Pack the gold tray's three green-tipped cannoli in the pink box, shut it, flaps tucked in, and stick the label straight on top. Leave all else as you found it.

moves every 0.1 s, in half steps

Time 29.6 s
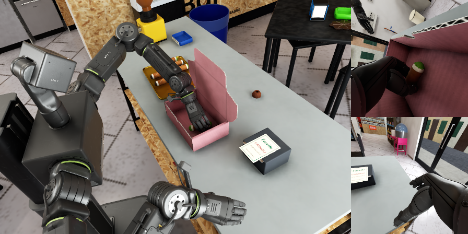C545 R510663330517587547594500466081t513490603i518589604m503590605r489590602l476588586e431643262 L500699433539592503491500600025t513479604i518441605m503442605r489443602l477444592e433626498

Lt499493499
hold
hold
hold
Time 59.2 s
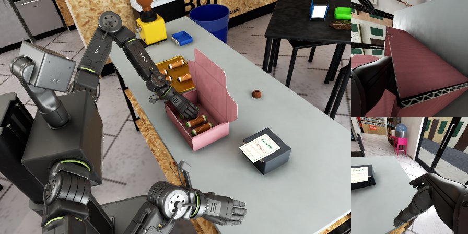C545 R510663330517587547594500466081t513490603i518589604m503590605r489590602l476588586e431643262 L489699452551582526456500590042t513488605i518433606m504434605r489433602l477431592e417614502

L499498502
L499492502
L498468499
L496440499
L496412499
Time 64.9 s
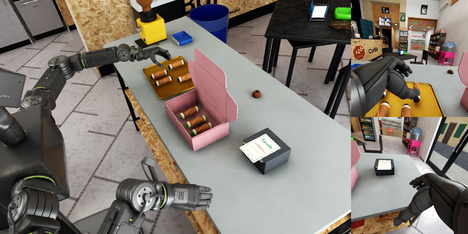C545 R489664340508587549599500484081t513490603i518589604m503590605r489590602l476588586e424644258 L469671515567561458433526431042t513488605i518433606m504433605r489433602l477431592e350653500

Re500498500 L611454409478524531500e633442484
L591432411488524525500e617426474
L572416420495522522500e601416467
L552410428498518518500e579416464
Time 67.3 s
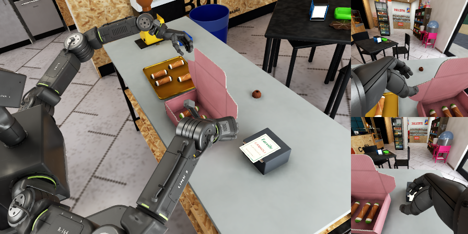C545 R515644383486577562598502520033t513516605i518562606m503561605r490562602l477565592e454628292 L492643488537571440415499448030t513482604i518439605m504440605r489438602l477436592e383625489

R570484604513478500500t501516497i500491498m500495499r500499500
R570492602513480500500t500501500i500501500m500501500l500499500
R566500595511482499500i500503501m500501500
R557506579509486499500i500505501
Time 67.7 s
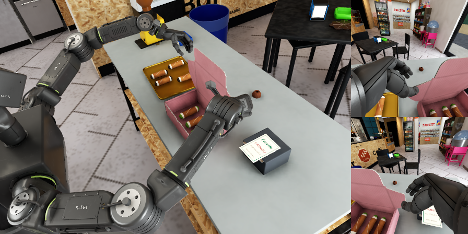C545 R527642401476573564594502533026t513521604i518559605m503560605r490562602l477563592e462631316 L492643488537571440415499448031t513483604i518439605m504440605r489438602l477436592e382625489

R534508551507492498500
R516504524
R503500503503500499500t500499500
L497496495
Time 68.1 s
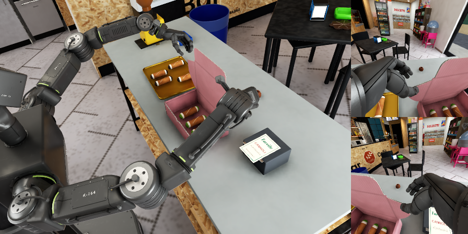C545 R532643408474571565593500537030t513518604i518561605m503561605r490562602l477563592e463633328 L492643488536571440415499448031t513483604i518439605m504440605r489438602l477436592e382625489

R497498497
hold
hold
R495498496 L497498497
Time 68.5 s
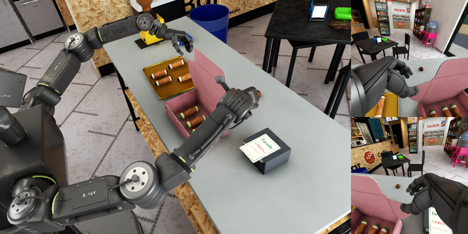C545 R532643409474571566593500537031t513518604i518561605m503561605r490562602l477563592e463633328 L492643488536571440415499448031t513483604i518439605m504440605r489438602l477436592e382625489

hold
hold
R495498496
L499498497
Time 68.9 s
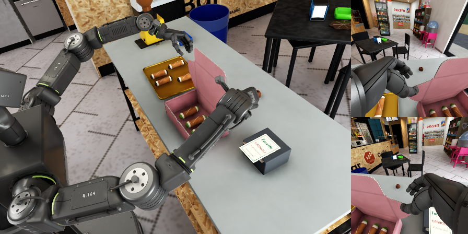C545 R532643408474571566593500537031t513518604i518561605m503561605r490562602l477563592e463633327 L492643488536571440415499448031t513483604i518439605m504440605r489438602l477436592e382625489

hold
hold
R492512512t500505500i500495500m500495500r500495500l500496500e499498508 L505510485t500495500i500505500m500505500r500505500l500505500
R486526525e501506509 L510524474
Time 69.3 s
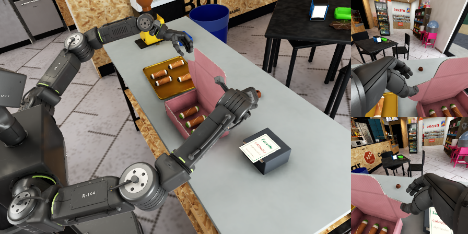C545 R531644409474571566593500537027t513520604i518559605m503559605r490559602l477561592e463633327 L493644487536571440415499448026t513481604i518441605m504442605r489440602l477439592e383625489

R483536532i500495500m500495500r500495500l500495500 L517536466i500505500m500505500r500505500l500505500
R483540532t500504500i500494500m500495500r500495500l500495500 L517540466t500496500i500505500m500505500r500505500l500505500
R486538531t500504500i500495500m500495500r500495500l500495500 L517538468t500496500i500505500m500505500r500505500l500505500
R485534529i500494500m500495500r500495500l500494500 L514534471i500505500m500505500r500505500l500505500
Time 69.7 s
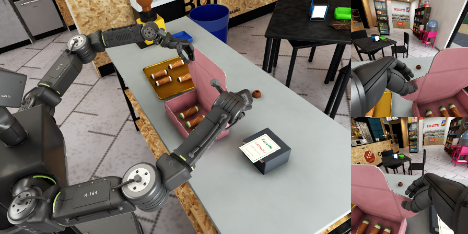C545 R529650415474571566593500537017t513524604i518553606m503553605r490554602l477556592e463635328 L496650482536571440415499448017t513476604i518447605m504447605r489446602l476444592e385627488

R488522519t500504500i500494500m500495500r500494500l500494500 L509522480t500496500i500505500m500505500r500505500l500505500
Rt500504500i500494500m500495500r500495500l500494500 Lt500496500i500505500m500505500r500505500l500505500
Rt500504500i500494500m500495500r500494500l500494500 Lt500496500i500505500m500505500r500505500l500505500
Rt500504500i500494500m500495500r500494500l500494500 L497498497t500496500i500506500m500505500r500505500l501505500
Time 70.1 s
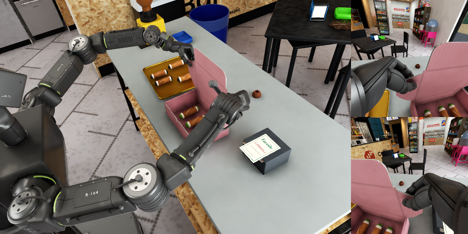C545 R528653418474571566593500537006t513529604i518546606m503547605r490548603l476549592e463636329 L497654480536571440415499448006t513472604i518452606m504453605r489452602l476450592e386628488

Rt500504500m500495500r500495500l501495500 Lt500496500i500506500m500505500r500505500l501505500
Rt500505500m500496500r500498499 Lt500496500r500505500l500504500
R497498497500504500500t500504499i500497499m500499499r500498499l501495500 L497498497500498500500t500498499m500501499r500506500l500506500
R492498498500514500500t501509497i499494498m500499499r500498499 L494498494500488500500t501491497i500504498m500502498r500502499l500506500
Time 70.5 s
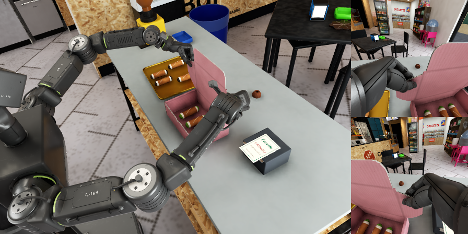C545 R528653417475571566594500535000t513530605i518543606m503544605r489544602l476543593e463636328 L497653480537571440415499447001t513471605i518457606m504457605r489457603l476457592e386628488

R489498496498524499500t501512495i499493497m500498498l500498499 L492498491500476500500t501487495i499506497m500502498r501503499l501504500
R485498495498532499500t501511496i499495498l501498499 L488498490502468501500t501488496i499504498l501501500
R485498495498534499500i500494498m500497499 L487498489502464501500m500502499r500501500l501502499
R485498495498536499500t501510497e487452488 L487498488501464503500t501490497i500504499l501502499e492444479
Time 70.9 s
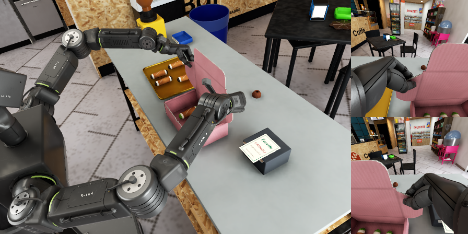C545 R526653417488572569598500517000t513531604i518542605m503543605r489543602l476543592e462631323 L496654479547572449427500432000t513469604i517458605m504457605r489457603l476458592e382620487

R484500497498536499500m500498500 L487498488501462503500t501491498r500502499e498454479
R484500499497538501500t501509497i499495498 L490498486501462503500m500502500e504466480
R483500501497538501500i499496498 L492498487503462503500l502502499e509480484
R484498503496538501500 L494498486503462503500t501492497e515490486
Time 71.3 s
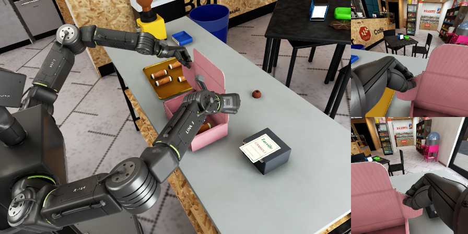C545 R525653416504573569600500495000t512530605i517541605m503543605r489543602l476543593e460622322 L494653477556573461444499417000t512469605i517458605m504457605r489457603l476458592e381613484

R484498503496536501500i500497499 L495498484503462503500i500503499e519498487
R482498505496536501500l502498499 L495498484501462503500e523502488
R479500506496538501500 L493498481501462503500e527504488
R479500506496538501500 L492498481501462503500i500504498l502501499e530504484
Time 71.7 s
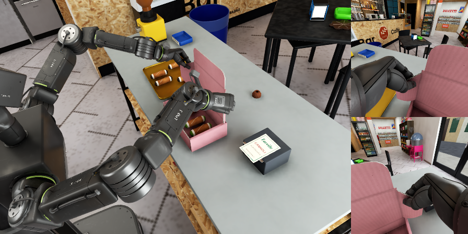C545 R523653417517574565597500475000t512531604i518542605m503543605r489543602l476543592e458617326 L494653476562574474462500408000t512469604i518457606m504457606r489457603l476458592e384613482

R477500507497538501500 L491498476501464503500i499505498
R472500508497538501500i499495498 L490500472501464504500
R463504511497536501500 L489502463501464503500
R445512514500532500500 L479512447499468502500
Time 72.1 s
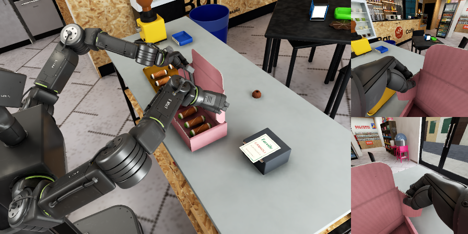C545 R519653417531575558588500453000t513532604i517543606m503544606r489543602l477541592e455614333 L492654473565575489484500401000t513468604i517455606m504456606r489458602l478459591e388611478

R429526511503524499500e488484530 L466524437501474498500t501495499i500506498m500504498l499499500
R419542497508512496500 L449540437499488491500
R423556486511498493500t499507498l499500500 L440554450500502485500t499496499m500502499e484506516
R439560481512484487500t497506498 L446560464502516482500
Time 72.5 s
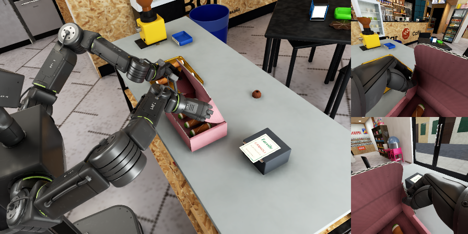C545 R507658415540571558583499444000t516532604i517548607m503542605r489542602l478541592e454611332 L483658464570571497495501400002t515467604i517448608m503457606r489459602l477458591e388610477

R455558482514476483500e519534445 L457556476504524480500t496496498i500514496m500501499e471540545
R469552486512472481500e526552443 L469550484507528479500e470558554
R476546488510470480500e529566442 L476546488509530480500e470570554
R478542489509470480500e526572443 L478540489511530478500e470574549
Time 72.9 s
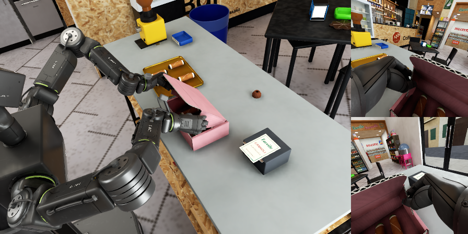C545 R501667411539560570590491457003t514529605i517548607m503542605r489542602l477541592e458618322 L476667461579561489480508402005t514469604i518447608m503457605r489459602l476458591e383618486

R480540490509470478500e522578444 L480538491513530479500e466576546
R483538493507470477500e518580449 L483536493515530480500e466578542
R485538493505470477500e513580452 L486536491515530480500e465576537
R489536494504470474500t497511497e508580454 L490534493517530480500e470574528
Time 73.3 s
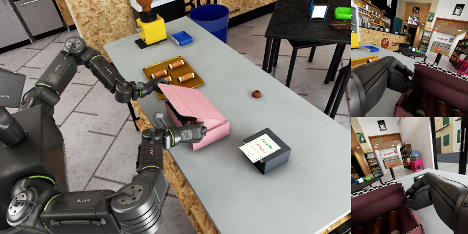C545 R498673409535552578594479472006t514527605i517548607m503542605r489542602l477541592e461631312 L473673461584551481466520408007t514471605i518446608m503456605r489459602l476458591e376631493

R491534495503472476500e505578459 L492532493518528483500e467568525
R492530498503476478500e500566466 L494528492517526485500e473556519
R492524499501480484500e499550477 L496522492514520488500e482540511
R495516503501486490500t495514496i500487496 Le489524507
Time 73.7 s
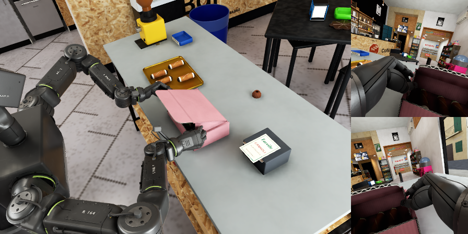C545 R498677408532546583593468482008t515525606i517550607m503542605r489542602l477541592e461642306 L472677461585546475458531415009t514472605i518446608m503456605r489459602l476458591e371641497

R497508503
L502502492
L502502492
hold
Rt496509498i500491498 Lt497494499i500511498m500501500
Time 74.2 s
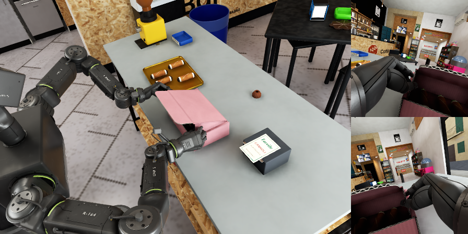C545 R497678408531545584593467483008t515525606i517550607m503541605r489542602l477541592e461644305 L471678461586545475458533416009t515472605i518446608m503456605r489459602l476458591e370643497

Rt499502500i500498500 Lt499499500i500503500m500501500
Rt500499500i500501500m500501500r500501500l500501500e500512500 Lt500501500i500499500m500499500r500499500l500499500
Rt500498500i500501500m500501500r500502500l500502500 Lt500501500i500499500m500498500r500498500l500498500
Rt500498500i500501500m500503500r500503500l500503500 Lt500502500i500499500m500498500r500497500l500497500
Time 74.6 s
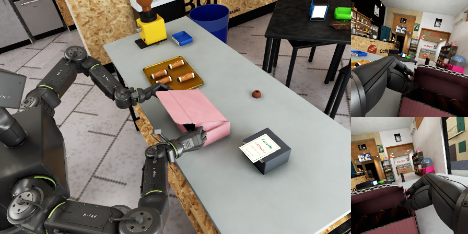C545 R497678408530545584593467484012t516523606i516552608m503543605r489543602l477542592e461645304 L472678460585545474457533416013t514474605i518441609m503455606r489458602l476457591e370644497

Rt500497499i500502500m500503500r500503500l500503500 Lt500503500i500500499m500497500r500497500l500497500
Rt499495499i500508499m500509500r500508500l499508500 Lt500506500i500497498m500491500r500492500l500493500
Rt498492498i500511497m500514500r500512500l499515500 L501498498t499505499i500496497m500490499r500488500l499490500
Rt498489499i501517495m500516500r500516500l500517501 Lt499502499i500502496r500489500l500490500
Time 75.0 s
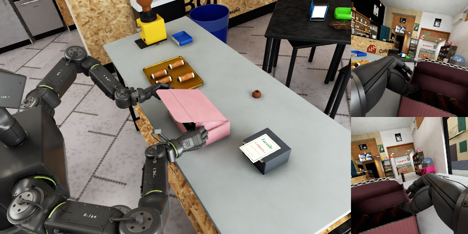C545 R497678409530545584593467485027t515517605i516560606m503554605r489553602l476554592e461645304 L472678460585546473456533416025t514479605i517436606m503446605r489448602l476448591e370643497

Rt498491499i502518494m500516500l500515501 Lt499499499i500506496m501495500l500492500
Rt498496500i501508499r500511500l500511500 Lt499498500i500508497m500499501
R499498497i501499502l501507499 Li500507498l501498500
Ri500494503 Li500506499m500501500
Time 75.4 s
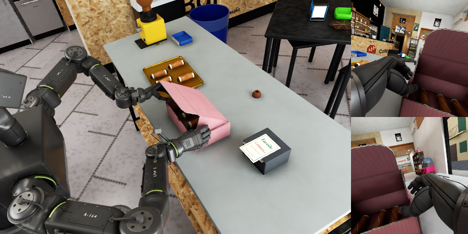C545 R497678409530545584593467485045t513511605i518570605m503567605r489566602l476567592e461645304 L472678460585546473456533416021t513477605i517444603m503444606r489444602l477443591e370643497

Rt500501500 Li500505500
Li500504501
Re501506498
Re500514500 L499498497i501502501e497510503
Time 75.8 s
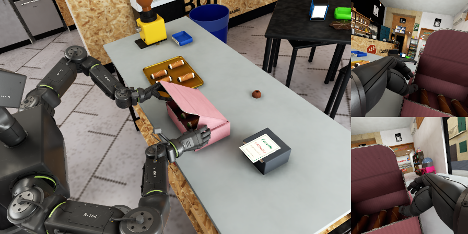C545 R497678409530545584593467485043t513512605i518567605m503567605r489567602l477568592e461645304 L472678460585546473456533416019t513477605i517447604m503444605r489444602l477442591e370643497

Le494518505
R496496492e497520489 L492496499i501501501
R492484472i500498500e488526465 L475484507i500500501
R485474453501500498500e480526443 L458476514499502502500e446504512
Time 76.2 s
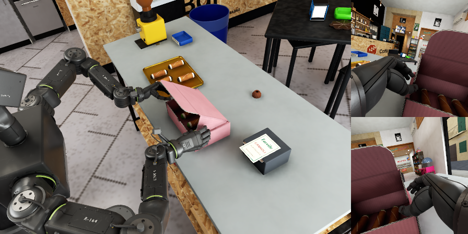C545 R497678408530546584593467485042t513512605i517567606m503567605r489567602l477568592e461649302 L470678461585546473456533416019t513477605i518447605m503444605r489444602l477442591e368646498

R478458445500498494500i500499500e476510438 L458470527496504507500i499498500
R473446452500498485500i500501500e478496449 L471476539489506513500
R470430468500498475500i500501500e485486462 L500484552483508520500
R468418481499498464500e488480477 L529496560479510525500e480482502
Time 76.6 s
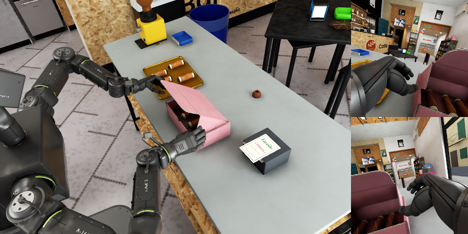C545 R493668399533543584590460486042t513512605i517566606m503567605r489567602l477568592e457649292 L465673467580550468451525416020t513477605i517445605m503444605r489444602l477442591e356644500

R466408489498498460500e492476485 L558506561479510527500e520472496
R464408495497498457500e496476492 L579512556479510527500e556466488
R464412501495500456500e499476502 L594516549481510526500e584456481
R465422510493502456500e506476514 L600520542482508524500e600454471
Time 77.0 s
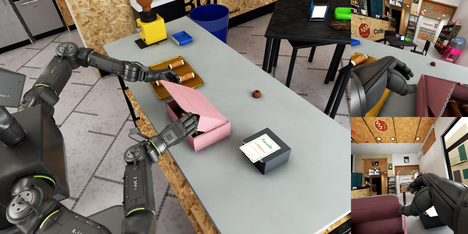C545 R486650398543535583575435488042t513512605i518567606m503567605r489567602l477568592e456644290 L480676478567558454442503418020t513477605i517445605m503444605r489444602l477442591e363639498

R466434521490504459500e512476529 L602522541484508522500e609458461
R468446530486506460500e516474541 L605522540485506520500e613478454
R469456538481508462500e519472552 L607520538488506519500e614516452
R471466545478510464500 L602520528488506517500e610552451
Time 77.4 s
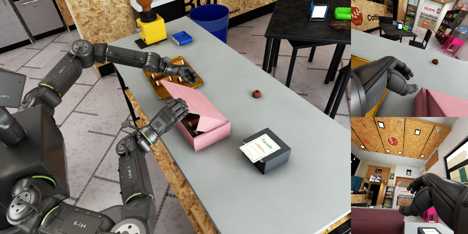C545 R482642403553530579559419492042t513512605i518567606m503567605r489567602l477568592e458639296 L496680484558561447440489421020t513477605i517445605m503444605r489444602l477442591e382634492

R471474552477512466500e523486572 L588524507489506515500e600560448
R471482558475514467500e525508581 L571528483490504512500
R470486568474516469500e527560593 L553528458
R467488578474518471500 L540526441
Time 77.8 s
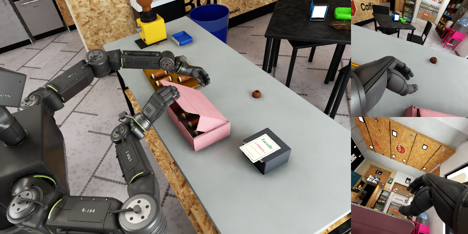C545 R477638415567529568538408502042t513512605i518567606m503567605r489567602l477568592e462640310 L511685482552562441438479424020t513477605i517445605m503444605r489444602l477442591e398643483

R465492592472520476500e503688642 L531524436
R465496604471524485500e470716673 L523520440
R469504610474526496500e430706694 L509514451
R472508609479526502500e406646689 L496510461
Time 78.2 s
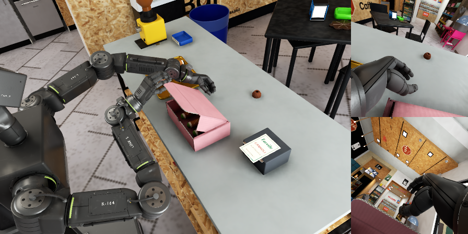C545 R471637433578534552532406514042t513512605i518567606m503567605r489567602l477568592e459672339 L515689472552562441439479424020t513477605i517445605m503444605r489444602l477442591e403643479

R472510596484522503500e406590657 L483504474
R476508576489518503500e424548614 L481502481
R484504543e455520563 L485500489
Re479508525
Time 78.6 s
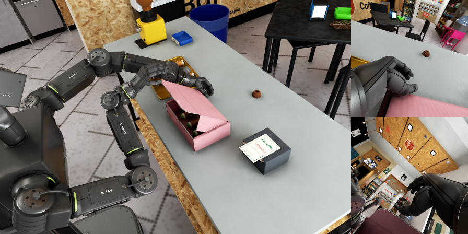C545 R468639445582539541535408517042t513512605i518567606m503567605r489567602l477568592e445684362 L513689470552562441439479424020t513477605i517445605m503444605r489444602l477442591e402640479

R500500500500500500500
hold
R499498497 Lt499501500
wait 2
R499496496
hold
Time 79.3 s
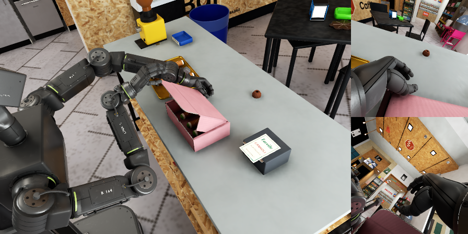C545 R468639445582539541535408518042t513512605i518567606m503567605r489567602l477568592e445684362 L512690470552562441439479424020t513477605i517445605m503444605r489444602l477442591e401640479

Lt498501499
hold
hold
hold
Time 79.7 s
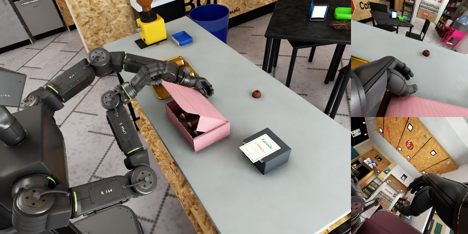C545 R468639445582539541535408518042t513512605i518567606m503567605r489567602l477568592e445684362 L512690470552562441439479424020t512477604i517445605m503444605r489444602l477442591e401640479

R494512492t500501500i500499500m500499500r500499500l500498500 L497498495
R489526488t500505500i500495500m500495500r500495500l500494500 L496498492500498500500t499500501
R487538488500498500500
R491540489t500505500i500494500m500495500r500495500l500494500 Lt500500501
